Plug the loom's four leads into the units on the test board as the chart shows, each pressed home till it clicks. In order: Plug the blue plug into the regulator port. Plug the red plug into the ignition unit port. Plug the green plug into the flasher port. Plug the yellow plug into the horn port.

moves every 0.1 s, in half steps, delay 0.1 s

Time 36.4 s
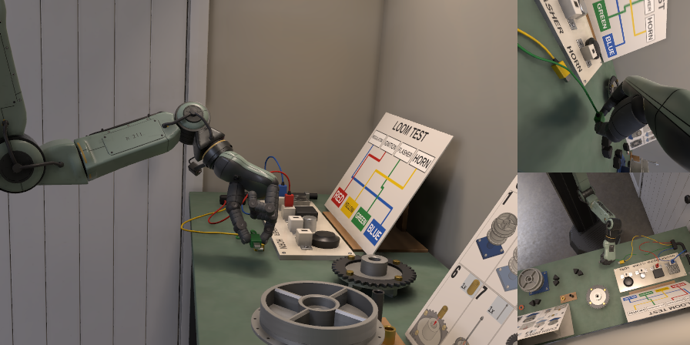C512 R503589536509583445599499514005t519538648i521572650m508553580r486549572e393558523

R503466543536502505500
R502474547536500505500t504523493i504478492m500501498r500501498
R502478549536500505500
R503482551536500505500m500501499r500502499
R505486552536500507500
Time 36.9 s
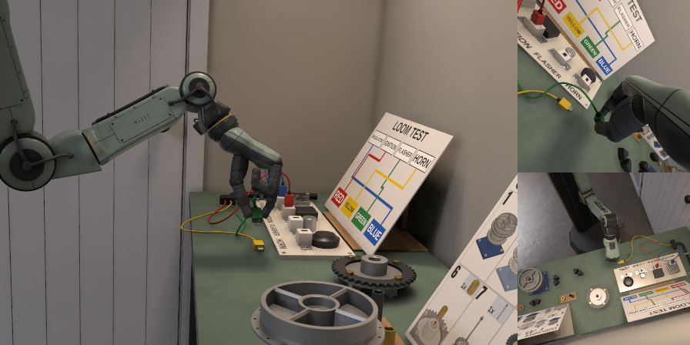C512 R503581550504597476599499514005t520539648i521572650m508553577r486550568e398557524

R507488550536500505500
R512490550536500505500
R514492550536500505500
R518492550538500506500
R523494547539500504500
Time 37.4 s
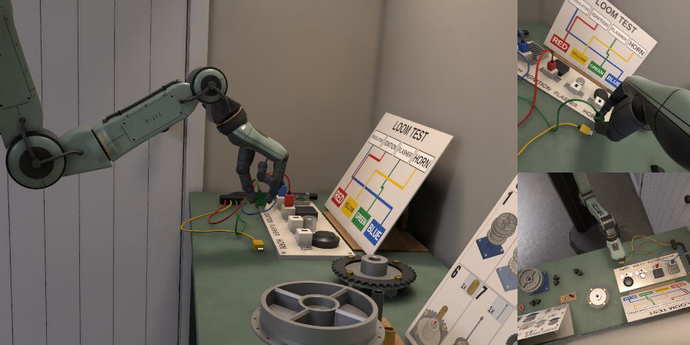C512 R506578566499599510599500514005t520539648i522573650m509554576r486552568e403556525

R530496545537502503500
R535500542536502505500
R541502538537500503500
R544506535537500503500
R544510533537502503500
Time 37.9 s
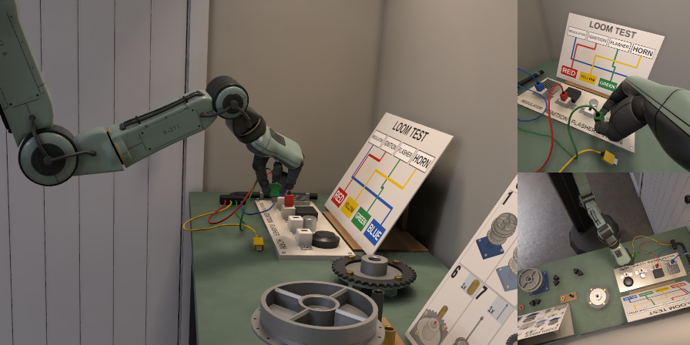C512 R514576580495590544599499514005t520539648i522573650m509554576r486552568e409554525

R544516533537502503500
R541526530532502504500
R534534525525500501500
R524536518515500500500
R512534508506502500500
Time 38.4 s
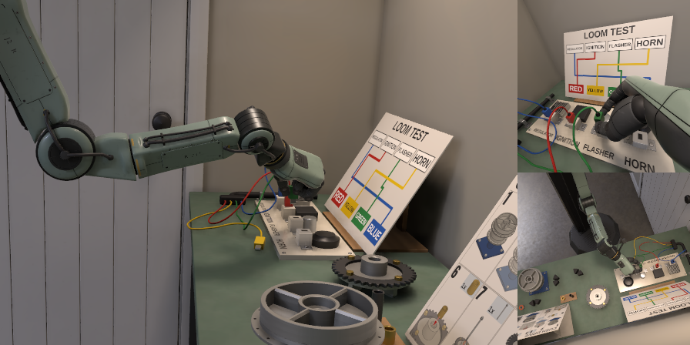C512 R525581590491572569599500514005t520539648i522573650m509554576r486552568e417551524

R504524501
Rt504522492
R500502500
hold
hold
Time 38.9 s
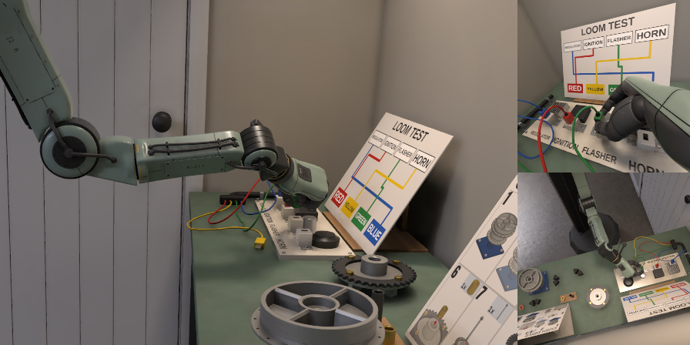C512 R527586591491570571599499513005t520539648i522573650m509554576r486552568e418550525

hold
R500504500500502500500
R501508503500504500500
R501510503499504502500
R499510502499504502500
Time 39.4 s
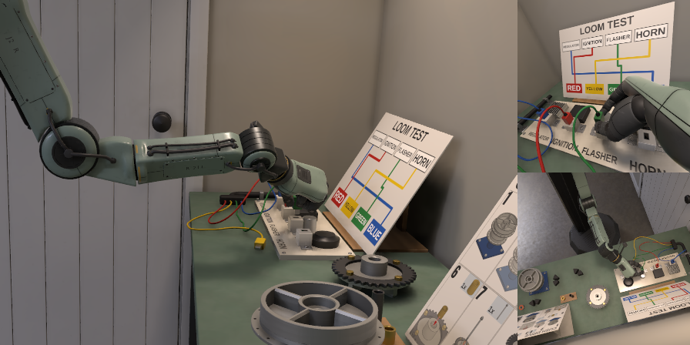C512 R527587591493570571599499511005t520539648i522573650m509554576r486552568e418550525

R500508500
R500508500
R500508500
R500510500
R500508500500500500500
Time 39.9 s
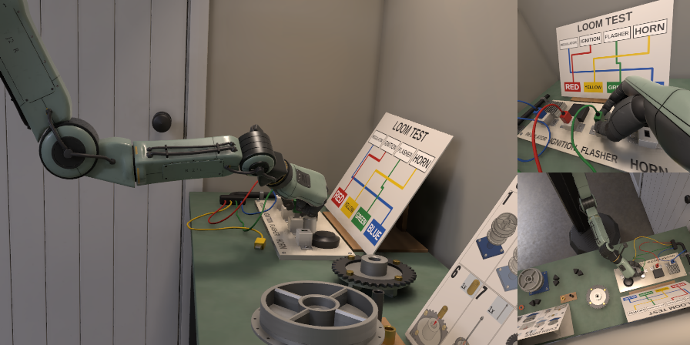C512 R527589591493570571600500510005t521539648i522573650m509554576r486552568e418550525

hold
hold
R497498501
R497492501
R499490502
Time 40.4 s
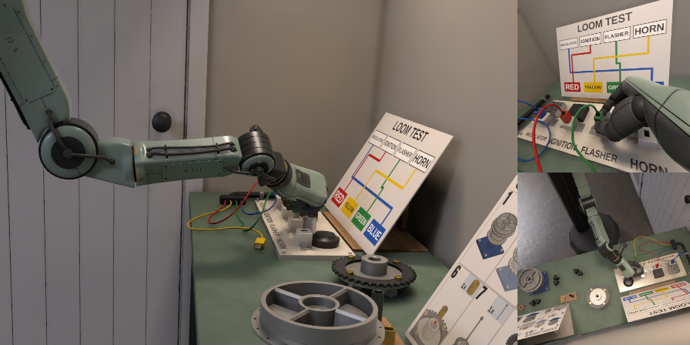C512 R527589591493570571600500510005t521539648i522573650m509554576r486552568e417551525

R500494500
hold
hold
hold
R498502499503498499500
R499506497504498495500
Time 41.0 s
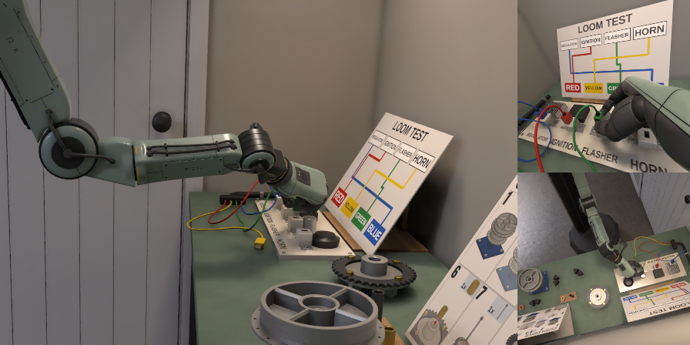C512 R527588591493570571600500510005t521539648i522573650m509554576r486552568e417551525

R499506497
R498506499
R500508500
R500508500t504522492
R500504500
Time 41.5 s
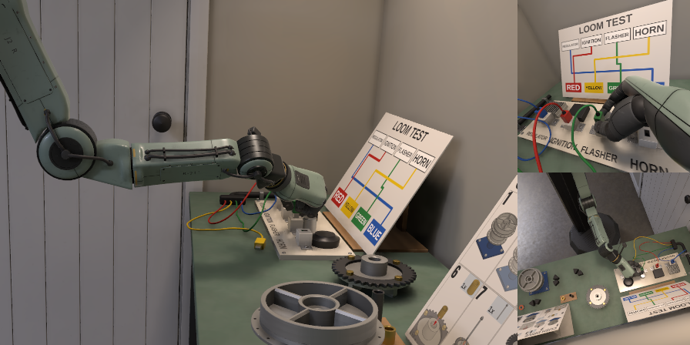C512 R527589591494569572599498511005t521539648i522573650m509554576r486552568e417551525

hold
hold
hold
R499506502500498500500
R497512501499496502500
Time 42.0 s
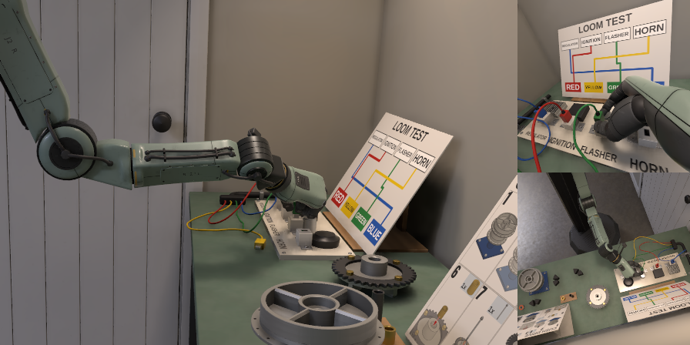C512 R527590591494569572599497511005t521539648i522573650m509554576r486552568e417551525

R497514501
R497516503
R496516505500500500500
R496520505
R494524505
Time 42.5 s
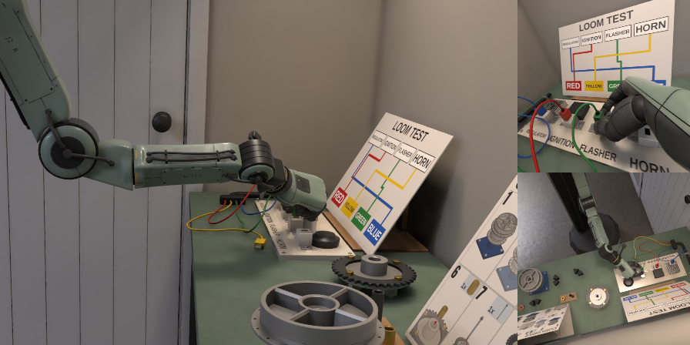C512 R527591591493569572599497512005t523539648i522573650m509554576r486552568e418551525

R494526505t501521493
R496530507
R495532509t499521493
R495530509
R495534511
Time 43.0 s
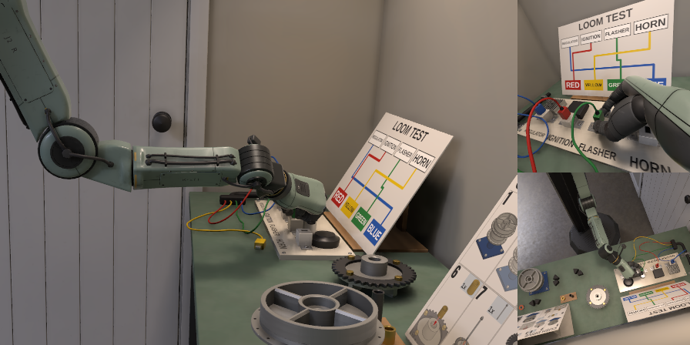C512 R527593591494568573599497512005t524539648i522573650m509554576r486552568e418550525

R503504503500500500500
hold
hold
hold
hold
